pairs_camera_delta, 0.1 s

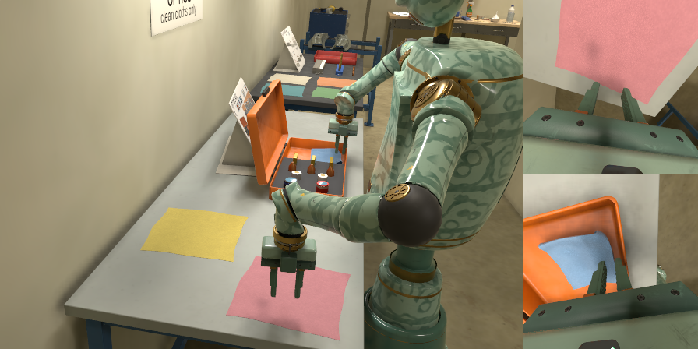R 309 -94 1940, -5 91 40, 98 12 -14, 16. L 51 250 1059, -5 91 40, 100 6 -3, 40. Base. Camera 726, 5 -91 -40

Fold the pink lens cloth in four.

R: position x=-6 y=-29 z=-17 rotation rx=-0.1 ry=+0.0 rz=+0.0 grip=+8 | L: position x=+0 y=+0 z=+0 | base forward=+0 left=+0 turn_left=+0.0
